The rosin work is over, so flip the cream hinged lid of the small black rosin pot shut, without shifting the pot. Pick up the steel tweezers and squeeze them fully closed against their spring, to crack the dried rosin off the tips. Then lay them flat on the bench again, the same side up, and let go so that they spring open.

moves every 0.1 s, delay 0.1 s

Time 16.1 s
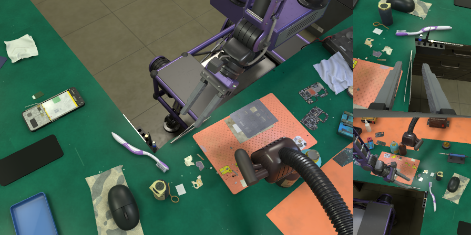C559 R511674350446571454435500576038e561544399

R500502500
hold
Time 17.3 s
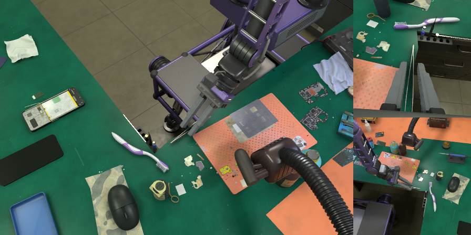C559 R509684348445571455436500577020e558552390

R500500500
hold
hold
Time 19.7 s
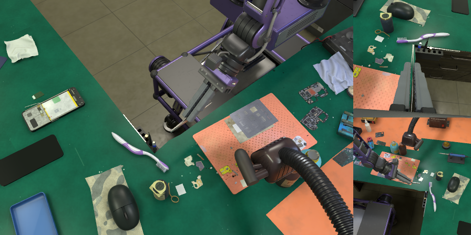C559 R509668348446571455436500577006e562541404

hold
hold
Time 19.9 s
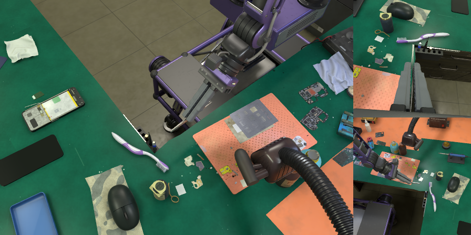C559 R509668348445571455436500577003e562541404

hold
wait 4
R501508499
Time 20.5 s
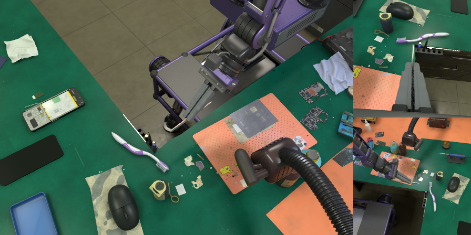C559 R509668348445571455437500577002e562541404

R501516498
R501523498
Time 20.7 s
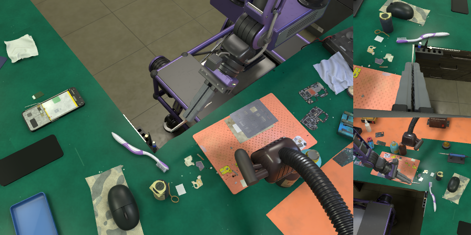C559 R509669348445571455437500577002e562541402

R502526498
R501525499
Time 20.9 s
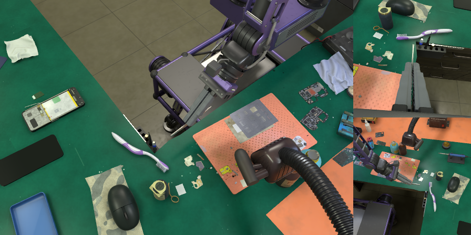C559 R509674347445571455437500577002e561545398

R501520499
R500514499
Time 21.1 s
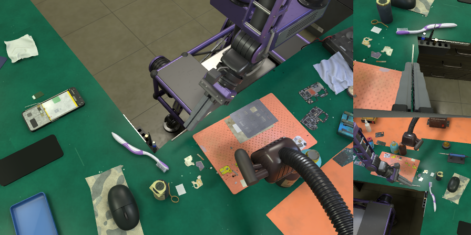C559 R510679347445571455437500577002e560549393

R500509500
R500505501
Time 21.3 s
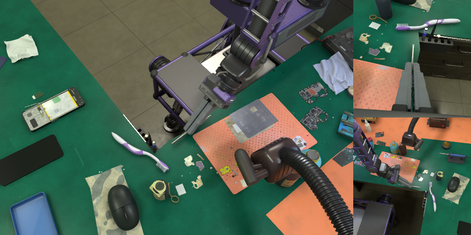C559 R510683347445571455437500577002e559552390

hold
hold
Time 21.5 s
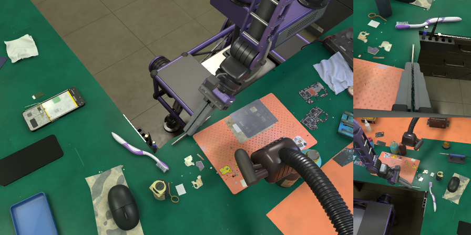C559 R510684347445571455437500577002e559553389

R500500500
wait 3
R500500500500500500526
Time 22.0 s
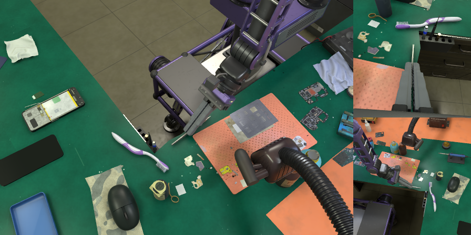C559 R510684347445571455437500577002e559553389

hold
hold
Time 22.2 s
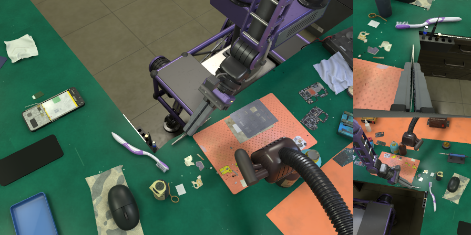C559 R510684347445571455437500577011e559553389

hold
R500499500
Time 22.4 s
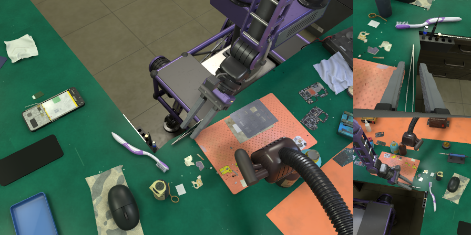C559 R510684347445571455437500577028e559553389

R500495500
R502489502
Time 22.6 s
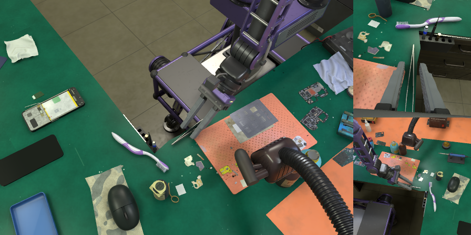C559 R510684347445571455437500577028e559552389

R504481504
R507475505
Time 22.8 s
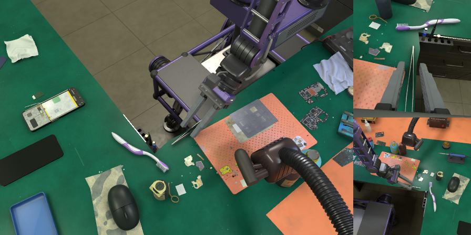C559 R510681347445571455437500577028e559551391

R510472507
R511472509
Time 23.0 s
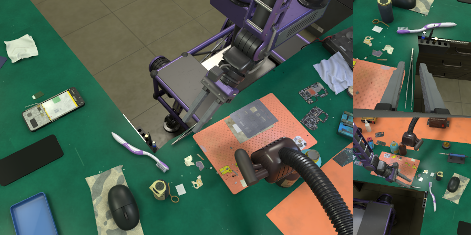C559 R511676348445571455437500577028e561546396

R512475511
R511479509
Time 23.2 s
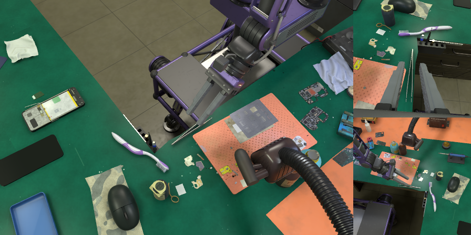C559 R514670350445571455437500577028e563541403

R509486507
R506492505
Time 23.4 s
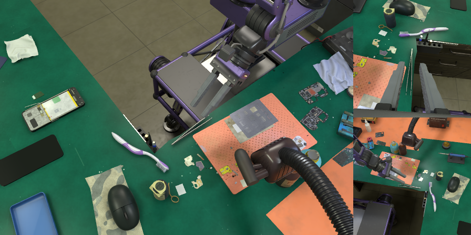C559 R516665352445571455437500577028e564537409

hold
R501499500
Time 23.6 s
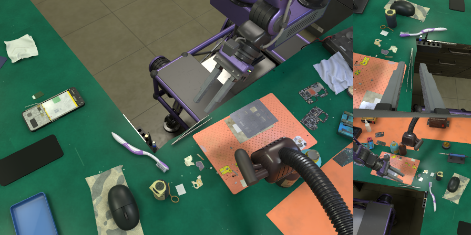C559 R518663353445571455437500577028e565536412

hold
hold
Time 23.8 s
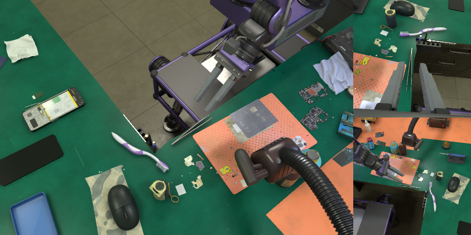C559 R518663354445571455437500577028e565536413

hold
hold
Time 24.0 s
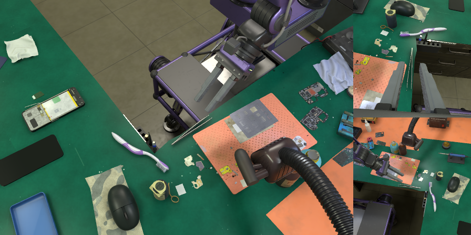C559 R518663353445571455437500577028e565536413

hold
hold
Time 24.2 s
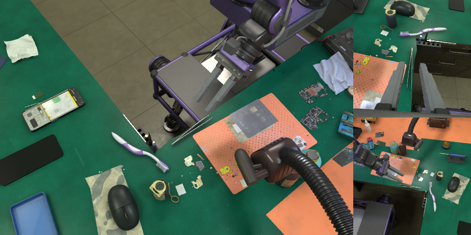C559 R518663353445571455437500577028e565536413

hold
hold
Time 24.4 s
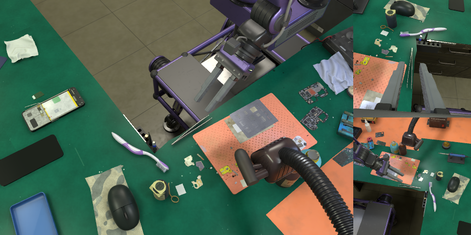C559 R518663353445571455437500577028e565536413

hold
hold
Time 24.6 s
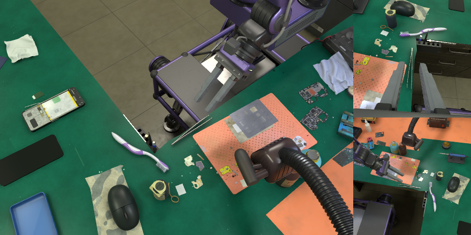C559 R518663353445571455437500577028e565536413

done
